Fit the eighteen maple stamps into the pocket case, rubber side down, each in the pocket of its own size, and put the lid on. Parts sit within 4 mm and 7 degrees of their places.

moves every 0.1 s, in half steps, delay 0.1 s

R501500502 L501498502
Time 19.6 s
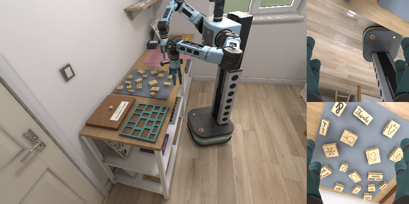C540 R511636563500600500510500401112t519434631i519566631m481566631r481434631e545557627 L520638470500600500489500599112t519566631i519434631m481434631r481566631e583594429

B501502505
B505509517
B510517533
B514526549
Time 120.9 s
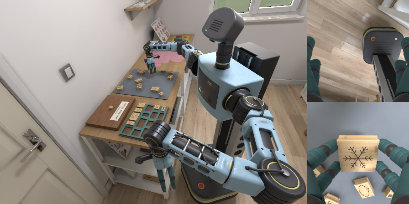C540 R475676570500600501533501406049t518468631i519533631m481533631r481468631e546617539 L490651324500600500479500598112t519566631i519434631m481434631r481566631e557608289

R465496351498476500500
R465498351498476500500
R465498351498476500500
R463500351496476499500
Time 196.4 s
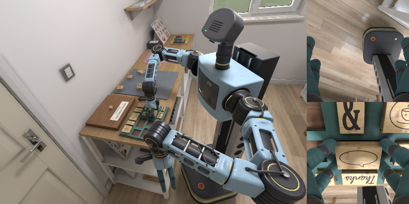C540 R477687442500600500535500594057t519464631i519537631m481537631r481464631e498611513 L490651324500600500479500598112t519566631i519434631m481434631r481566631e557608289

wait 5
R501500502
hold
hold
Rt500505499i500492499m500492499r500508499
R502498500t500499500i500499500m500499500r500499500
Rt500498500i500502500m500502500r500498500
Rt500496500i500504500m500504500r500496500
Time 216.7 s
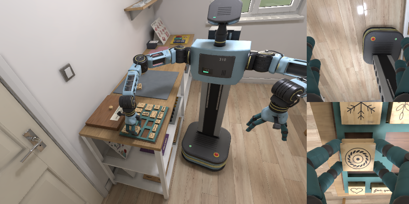C540 R449683407500600500535500594041t519472631i519529631m481529631r481472631e467611481 L606651360500600500412500547112t519566631i519434631m481434631r481566631e676608389

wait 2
R501506504
R499514504
R499520504
R500522502
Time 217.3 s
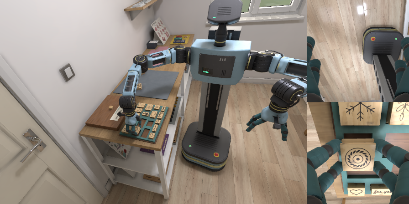C540 R449684408500600500535500594041t519472631i519529631m481529631r481472631e467612481 L606651360500600500412500547112t519566631i519434631m481434631r481566631e676608389

R501522502
R501520502
R501514502
hold
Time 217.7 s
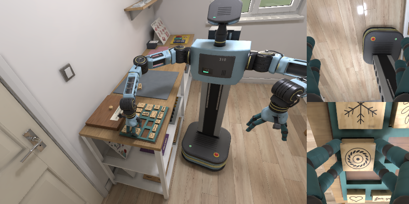C540 R449687408500600500535500594041t519472631i519529631m481529631r481472631e467613480 L606651360500600500412500547112t519566631i519434631m481434631r481566631e676608389

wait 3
Rt500505499i500492499m500492499r500507499
Rt500499500i500499500m500499500r500499500
Rt500498500i500502500m500502500r500498500
Rt500496500i500504500m500504500r500496500
Rt500494500i500507500m500507500r500494500
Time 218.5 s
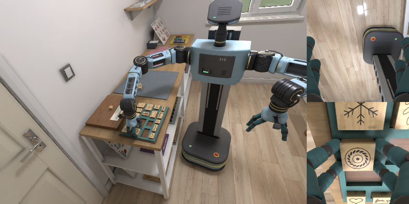C540 R449688408500600500535500594044t519470631i519530631m481530631r481470631e468613480 L606651360500600500412500547112t519566631i519434631m481434631r481566631e676608389

hold
R501498502i500504500m500504500
Ri500501500m500501500
R501496502
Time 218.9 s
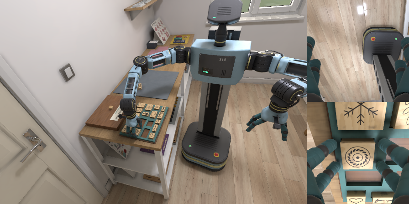C540 R449688408500600500535500594056t519464631i519536631m481536631r481464631e468613480 L606651360500600500412500547112t519566631i519434631m481434631r481566631e676608389

R501492502
R501478502
R501460502
R499446518
R495442544
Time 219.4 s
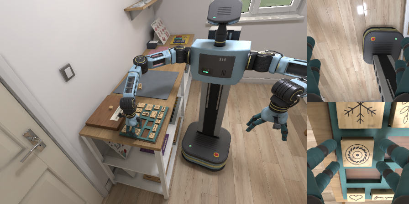C540 R449685408500600500535500594056t519464631i519536631m481536631r481464631e467612481 L606651360500600500412500547112t519566631i519434631m481434631r481566631e676608389

R489452578
R483470609
R480484629
R479494641500502498500
